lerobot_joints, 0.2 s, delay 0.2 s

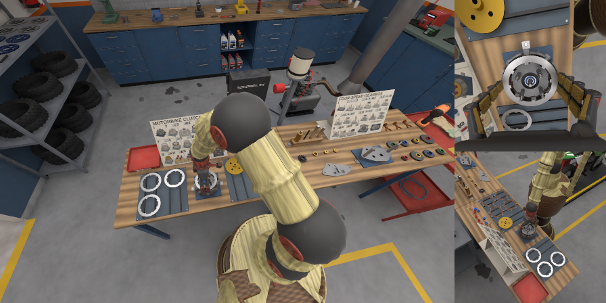R joints -28 10 41 103 0 26 -56, 442 217 77, 0 0 -100, -99 11 0, 120. Torso joints 321. Base. Camera 46 180 926, 55 -11 -83, -20 -98 0
{"j1.pos": -27.7, "j2.pos": 9.8, "j3.pos": 40.9, "j4.pos": 102.7, "j5.pos": 0.1, "j6.pos": 26.1, "j7.pos": -55.8, "grip.pos": 91, "t1.pos": 321.3, "forward.pos": 0.0, "left.pos": 0.0, "turn_left.pos": 0.0}

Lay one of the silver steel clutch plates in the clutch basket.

{"j1.pos": -27.8, "j2.pos": 10.2, "j3.pos": 41.1, "j4.pos": 102.5, "j5.pos": 0.1, "j6.pos": 25.8, "j7.pos": -55.8, "grip.pos": 88, "t1.pos": 321.3, "forward.pos": 0.0, "left.pos": 0.0, "turn_left.pos": 0.0}
